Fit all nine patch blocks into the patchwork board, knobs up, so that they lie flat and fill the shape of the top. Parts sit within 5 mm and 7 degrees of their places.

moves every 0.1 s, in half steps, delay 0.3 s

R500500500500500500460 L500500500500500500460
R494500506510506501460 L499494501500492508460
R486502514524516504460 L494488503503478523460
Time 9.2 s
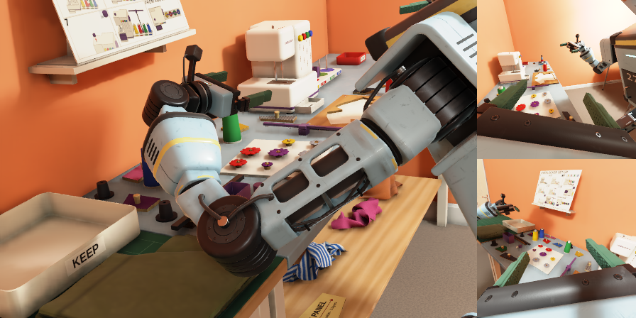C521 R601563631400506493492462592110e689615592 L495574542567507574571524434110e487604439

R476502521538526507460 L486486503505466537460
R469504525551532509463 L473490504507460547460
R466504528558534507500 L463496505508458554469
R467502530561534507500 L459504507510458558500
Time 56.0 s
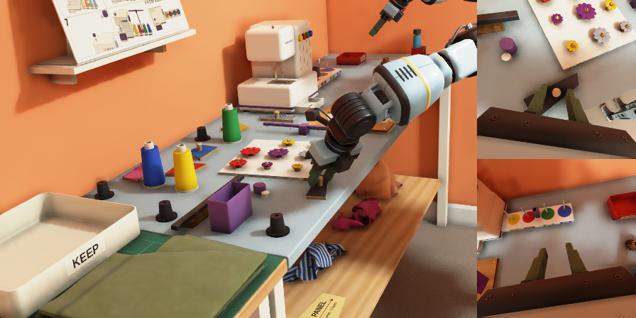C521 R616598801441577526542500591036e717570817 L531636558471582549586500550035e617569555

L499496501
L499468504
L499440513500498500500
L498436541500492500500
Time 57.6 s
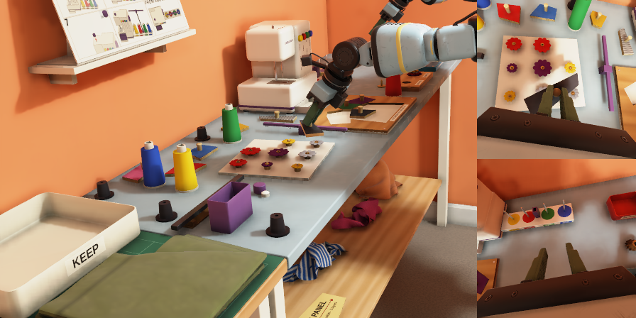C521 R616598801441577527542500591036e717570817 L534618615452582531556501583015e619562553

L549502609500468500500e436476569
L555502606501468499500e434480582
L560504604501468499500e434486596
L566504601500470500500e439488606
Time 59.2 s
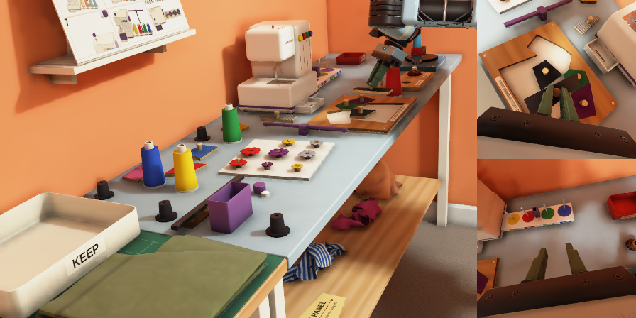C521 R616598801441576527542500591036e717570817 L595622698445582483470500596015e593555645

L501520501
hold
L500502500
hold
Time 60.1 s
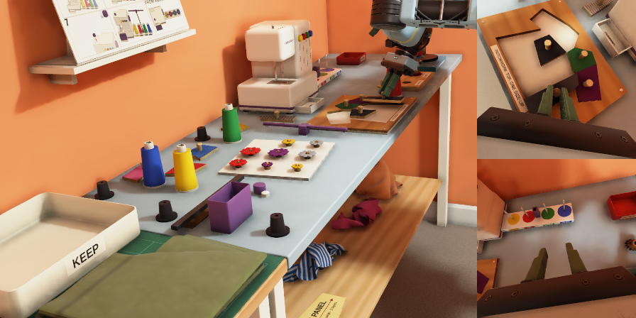C521 R616598801441577526542500591036e717570817 L601630702446582480465500594015e595558651

L497506494500498500500
L499510499
L500510500
L500510500
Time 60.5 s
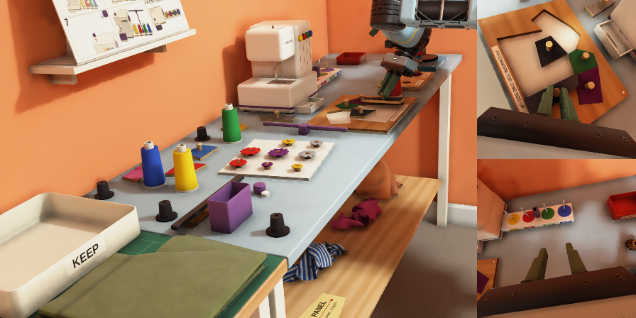C521 R616598801441577526542500591036e717570817 L600631701446582479464500593015e594559650

L501510501
L503510503500502500500
L504508504
L503506503
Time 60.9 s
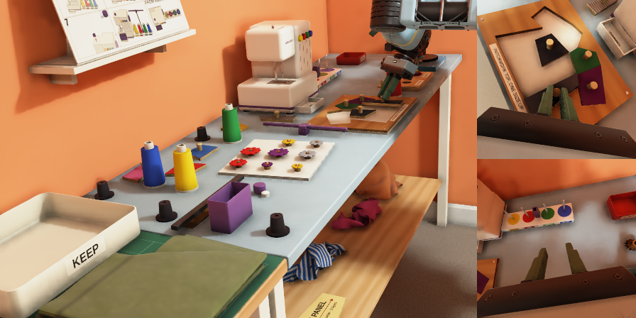C521 R616598801441577526542500591036e717570817 L600634701446582479464500593015e594560651

L500506500
hold
L500500500
hold
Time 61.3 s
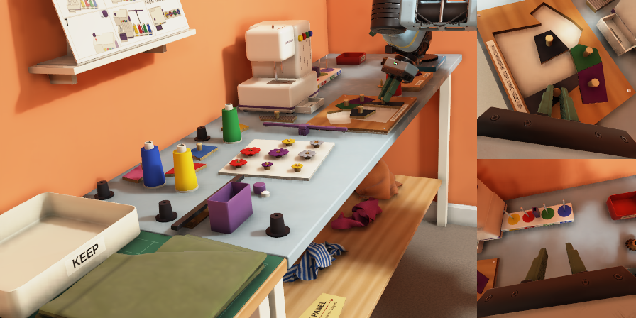C521 R616598801441577526542500591036e717570817 L601635702446582479465500594015e595561651

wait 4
L500500500500500500522
hold
hold
hold
L501498499
L501484499
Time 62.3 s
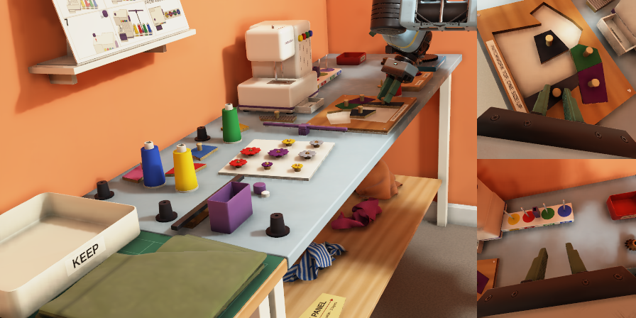C521 R616598801441577526542500591036e717570817 L601635702446582479465500594036e595561651

L499468499
L497448497
L494434491
L478432463e492438455
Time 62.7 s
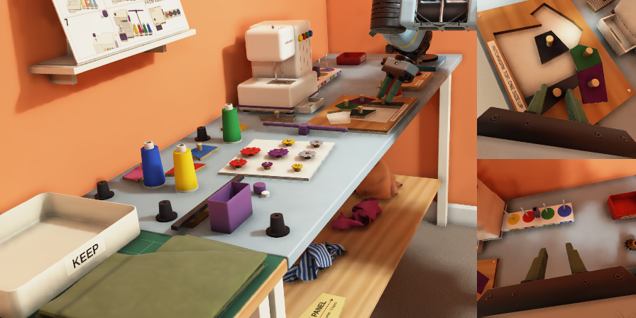C521 R616598801441577526542500591036e717570817 L601633701446582479465500594037e594559651

L458440432499498501500e491424428
L447454412e486446404
L444472404500498500500e487474390
L440484399499496501500e491486385
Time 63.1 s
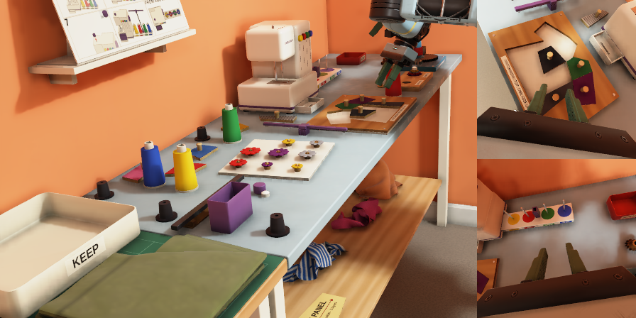C521 R616598801441576526542501591036e718570817 L598619696446582480465500594037e593546641

L438494401e498496387
L440500402499498501500e505500385
L441502401499498501500e513506388
L441504401499498501500e519520386
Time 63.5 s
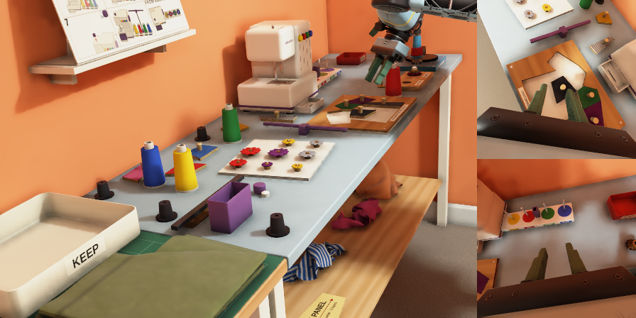C521 R616598801441577526542500591036e717570817 L585613675446581478463500593037e591543615

L441504403500496503500e526522390
L447502412
L455500423499498501500
L464500438
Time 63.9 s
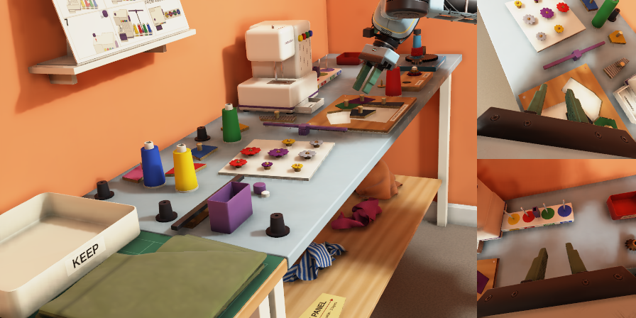C521 R616598801441576526542500591036e718570817 L572614653445581477461500592037e595546590

L473502456
L486500477
hold
hold
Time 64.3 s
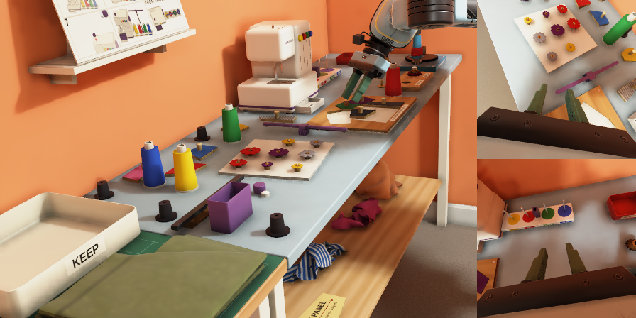C521 R616598801441577526542500591036e717570817 L563614637445580476460500592037e601549576

hold
hold
B500501499
B500504498
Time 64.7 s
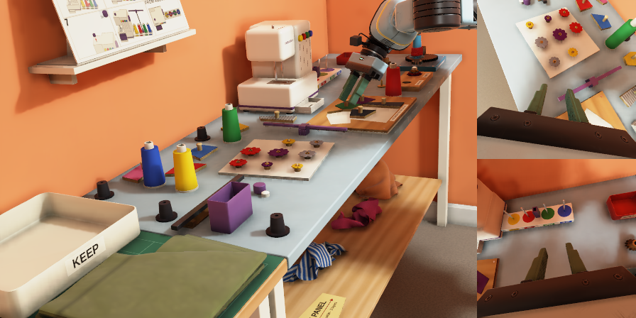C521 R616598801441577526542500591036e717570817 L562614635445580476460500592037e601549575

B500507496
L499502499 B500510494
B500512492
B500515490
B500518488
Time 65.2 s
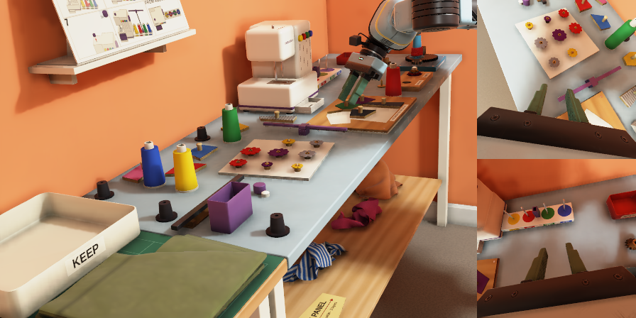C521 R616598800442577527542500591036e718570814 L560614635445580476461500592037e599550574

B500520487
B500522486
B500524484
B500527483
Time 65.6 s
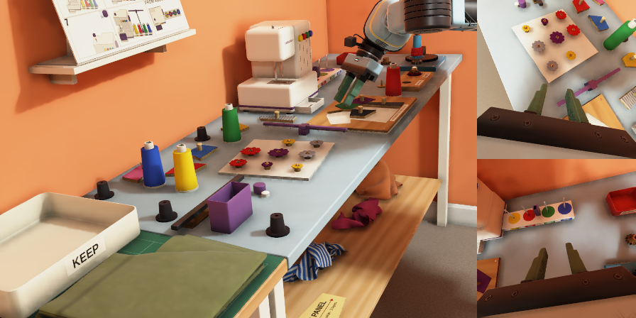C521 R618598797442577529545500589036e720570807 L557614634444580478464500593037e593550571

B500529482
B500530481
B500532479
B500534478
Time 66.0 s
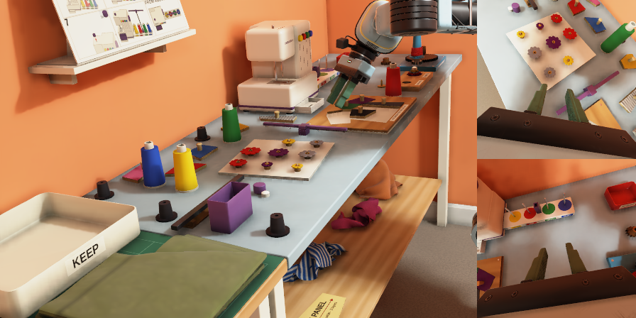C521 R620598791444577532550501587036e722570796 L550614631443580481469500595037e583550567

B500535477
B500536477
B501538476
B501538475
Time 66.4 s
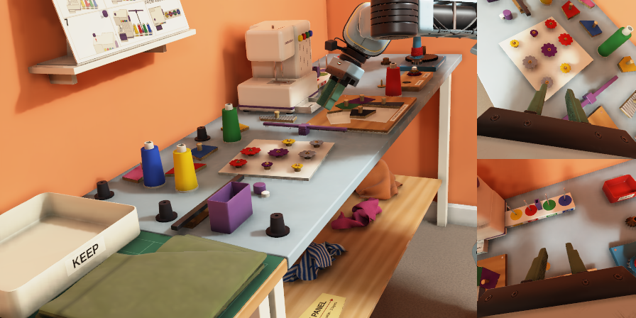C521 R622598784446577535555500583036e725570782 L542614629442580485475500597037e570550562

B500539475
B500539475
B500539475
B500539475
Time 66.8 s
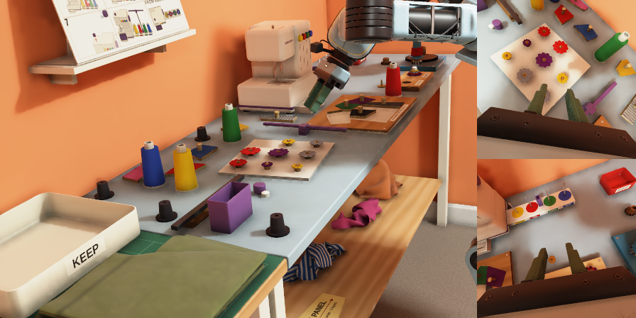C521 R624598775449577539561500579036e726570765 L533614626441580489482500598037e556550558

B501539475
B501539475
B500538475
B500538476
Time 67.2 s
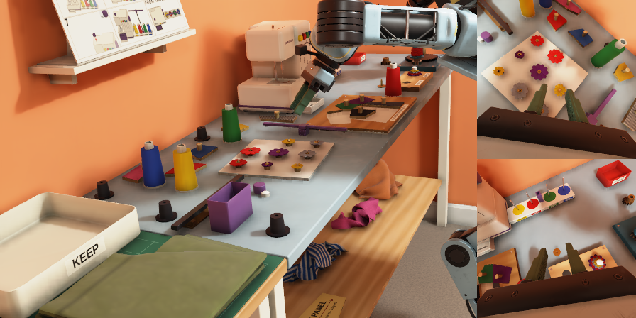C521 R625598766452576543567500574036e726570748 L523614625440580494490500599037e540550555

B500536477
B500535477
B500534478
B501532479
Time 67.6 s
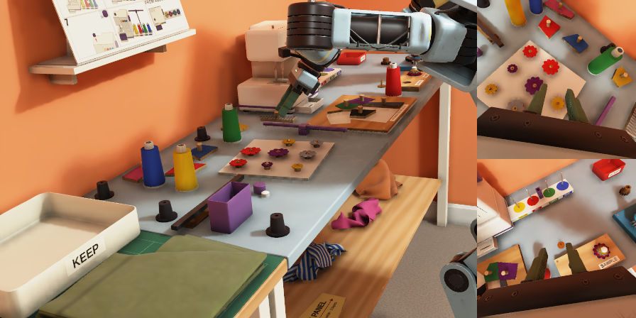C521 R625598757455576546573500569036e725570732 L513614624440580498497500600037e525550553

B501531480
B500529481
B500527483
B500525484
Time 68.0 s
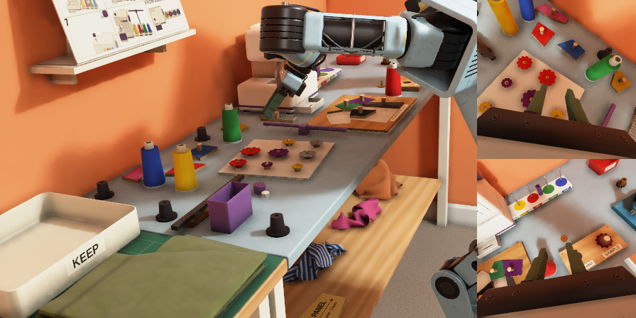C521 R625598749459576549577500564036e723570718 L504614624440580502504500600037e512550553

B500523485
B500520487
B500518489
B500515490
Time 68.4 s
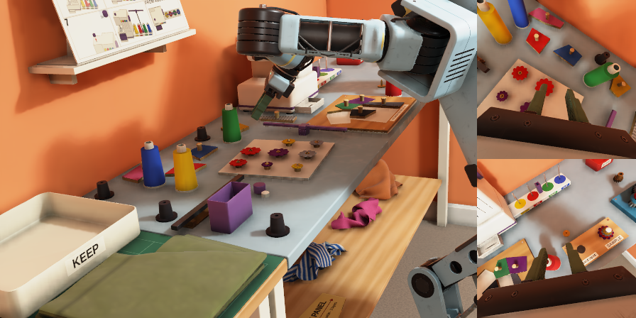C521 R625598743461577551580500560036e721570707 L497614624440580505509500600037e502550553

B500512492
B500510494
B499507495
B499505497
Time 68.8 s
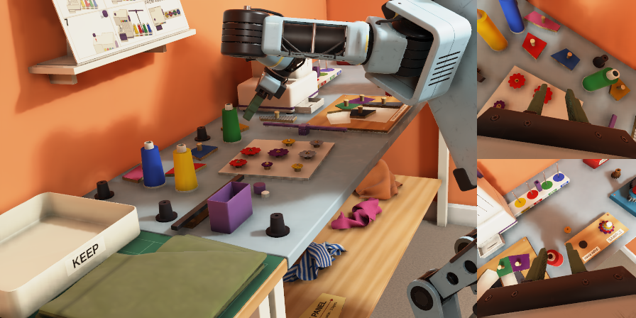C521 R624598739463577553582500557036e719570700 L493614625440580507513500599037e495550553

hold
hold
hold
hold
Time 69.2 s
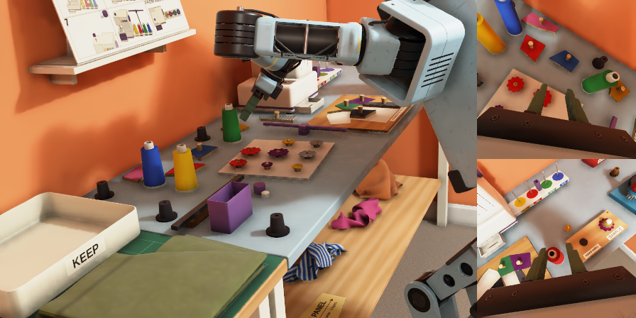C521 R624598737464577553583500556036e719570698 L491614624440580508514500599037e493550553

hold
L476502487500488500500
L451504476500474500500
L428508464500462500500
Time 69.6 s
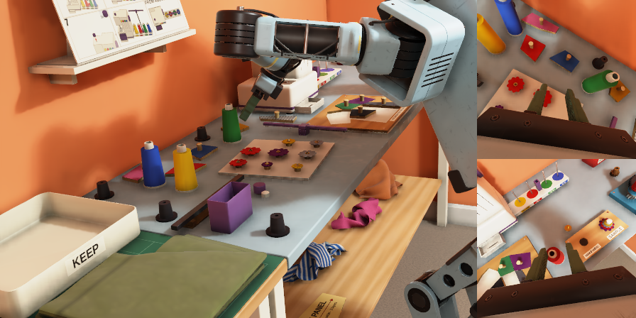C521 R624598738464577553583500556036e719570698 L491614625440580508514500599037e494550553

L413512457500454500500e499510484
L404518451500450500500e499508487
L406522453501450501500e499510499
L415526457501454501500
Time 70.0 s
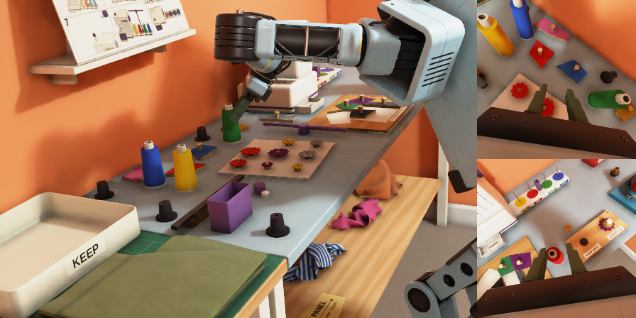C521 R624598738464577553583500556036e719570698 L479616619440580495492500600037e493552549

L430526463500462500500
L449526474500476500500
L470526484500488500500
L486518491
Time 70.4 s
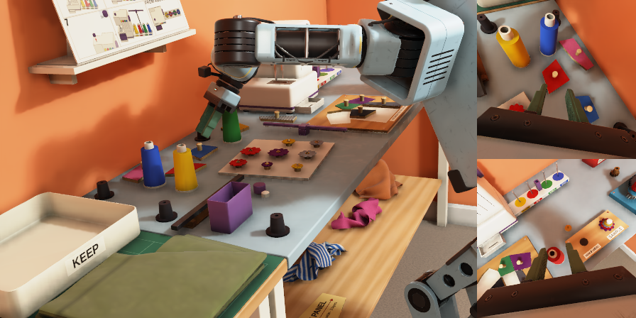C521 R624598738464577553583500556036e719570698 L459621609446580474457500590037e493555550

hold
L500502500
hold
hold
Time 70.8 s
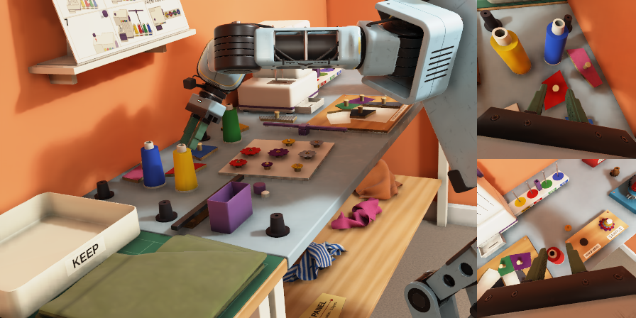C521 R624598738464577553583500556036e719570698 L453625605448580469449500586037e493556550

hold
L497516500
L493530499
L490540496
L487540496
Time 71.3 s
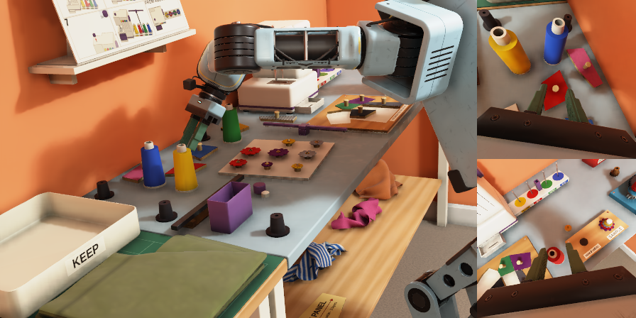C521 R624598738464577553583500556036e719570698 L453626605448580470449500586037e493557550

L487534493e499510510
L492526494e500502506
L494512497
hold
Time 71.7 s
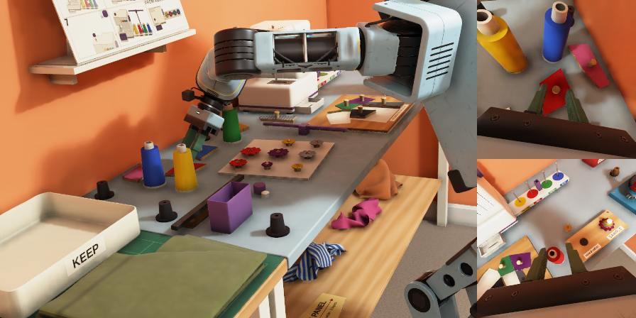C521 R624598738464577553583500556036e719570698 L451634604448580469449500586037e492560552

hold
hold
L500500500500498500464
hold
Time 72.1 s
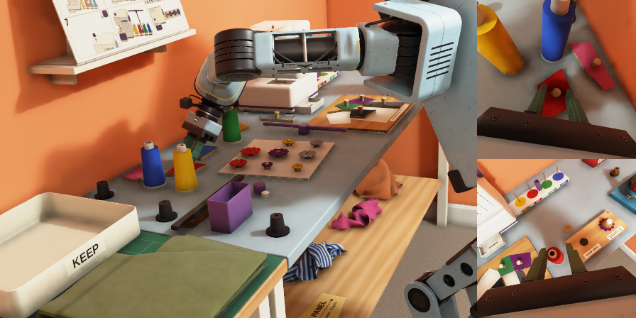C521 R624598738464577553583500556036e719570698 L450637604448580470449500586037e492560552

hold
hold
hold
hold
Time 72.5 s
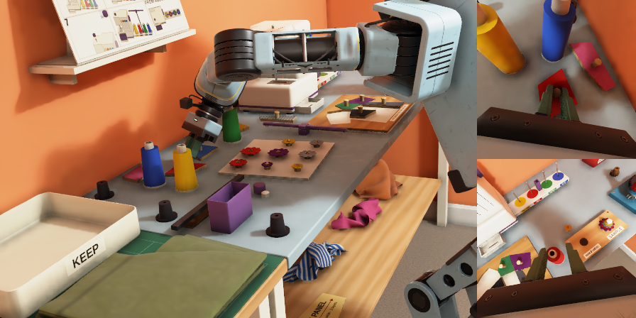C521 R624598738464577553583500556036e719570698 L450637604449580469449500586014e492560553

L504484501500502500500
L506454503500504500500
L524434513500516500500
L554432529500536500500
L578446541499550501500
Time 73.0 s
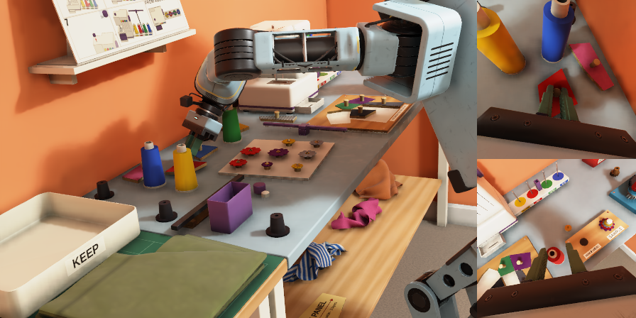C521 R624598738464577553583500556036e719570698 L451632604448580470450500587014e492559551

L589464547499558501500e504482479
L592478550500560500500e503486486
L593484549500560500500e501492487
L593488551501562499500e501494496
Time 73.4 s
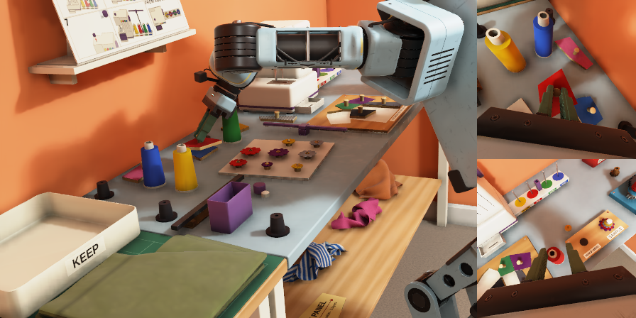C521 R624598738464577553583500556036e719570698 L466620612440580490483500599014e493554545

L594492550499562499500e500496503
L594490550500560500500e500492508
L594492550500560500500e499492510
L594492550500562500500e501490518
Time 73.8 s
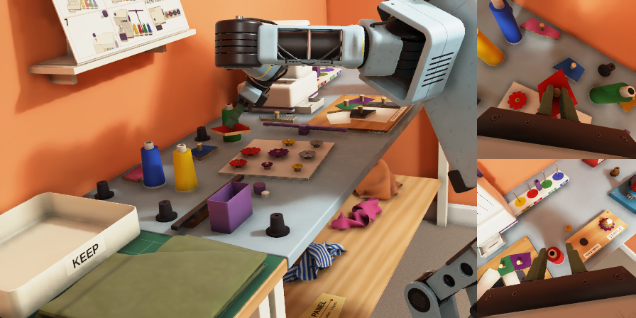C521 R624598738464576553583500556036e719570698 L487617623442580517529500596014e493553544

L594494550499562499500e498492518
L594494550500562497500e501488524
L596496549501562499500e503486531
L596496549500562500500e501488535
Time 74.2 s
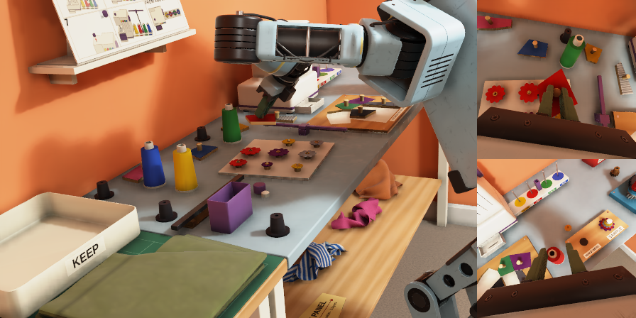C521 R624598738464577553583500556036e719570698 L507615634456580541569501572014e493551548

L596496549500560500500e501490541
L596496549499560499500e504484547
L597496547499562499500e510482555
L596496549501562499500e512484558
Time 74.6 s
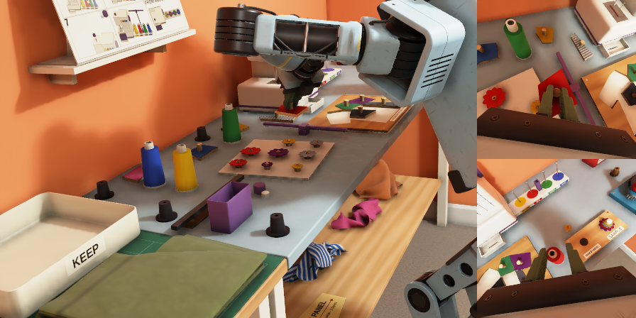C521 R624598738464577553583500556036e719570698 L529614645479580557594501533014e494548556

L594498547501562499500e517480562
L596500546500560500500e519476568
L596500546500560500500e528478577
L596502546500562500500e535478581
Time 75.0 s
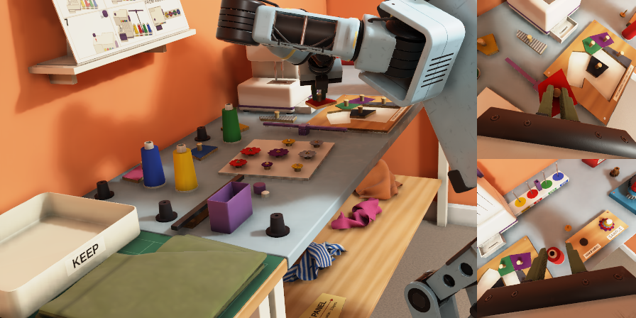C521 R624599737464577553583500556036e719570698 L550614655508580560599500487014e497544570

L594504547501562499500e541484584
L593508546500560500500e536512582
L592512544500560500500e529554581
L585522540500556500500e526572575
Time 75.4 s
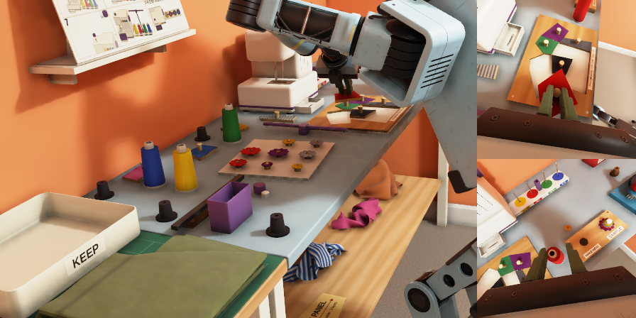C521 R624598738464577553583500556036e719570698 L571614666534580550583500444014e504539587

L575540533501548499500e532576569
L555556524501536499500e531566554
L527562510500518500500
L506544503
